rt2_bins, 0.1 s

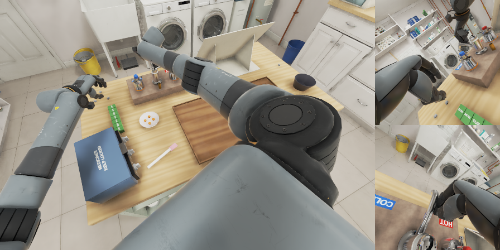R 793 -398 111, 1 1 -100, 87 -49 0, 0, tips 16 45 122, 24 52 125, 6 49 124, -14 43 57. L 743 -80 148, 33 -33 -89, -62 63 -46, 32, tips 17 -23 124, 26 -71 125, 6 -71 124, -15 -71 121. Base. Head -40 57. Camera 102 -50 634, 42 -35 -83, -65 -76 0

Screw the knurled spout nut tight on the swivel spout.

0 128 128 128 128 128 128 255 127 122 130 129 131 130 128 130 130 128 128 128 128 128 129 128 128 128 171 128 128 128 128 128 128 128 128 128 128 128 128 128 128 128 128 128
